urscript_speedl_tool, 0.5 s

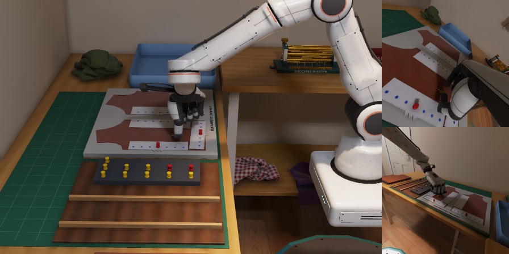R -31 751 1427, 0 100 1, 3 -1 100, 9, tips 24 45 155, 25 88 157, 9 61 105, -14 57 94, -30 56 85. Base. Camera 785, 0 46 89, 100 -1 0

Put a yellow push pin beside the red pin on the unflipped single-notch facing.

speedl(in_tool([-0.004, 0.000, 0.024, 0.02, 0.02, 0.06]), a=5)
rq_move(238)
set_thumb([0.000, 0.000, 0.000])
set_index([0.000, 0.000, 0.000])
set_middle([0.000, 0.000, 0.000])
set_ring([0.000, 0.000, 0.000])
set_little([0.000, 0.000, 0.000])
set_base([0.000, 0.000, 0.000])
